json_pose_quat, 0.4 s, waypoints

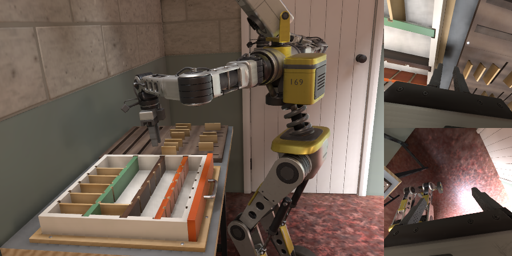R 270 -395 210, 0 0 -100, 0 -100 0, 110. L 313 416 79, -8 -3 -100, 43 -90 -1, 26. Base. Camera -431 1212 455, 57 -77 -30, -82 -58 -6
{"right": {"position": [0.270, -0.395, 0.210], "rotation": [0.000, -1.000, 0.000, 0.000], "gripper": 0.110}, "left": {"position": [0.313, 0.416, 0.079], "rotation": [0.006, 0.974, 0.222, -0.041], "gripper": 0.026}, "base": [0.000, 0.000, 0.000]}

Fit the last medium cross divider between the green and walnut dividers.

{"left": {"position": [0.366, 0.279, 0.078], "rotation": [0.004, 0.975, 0.222, -0.023]}}
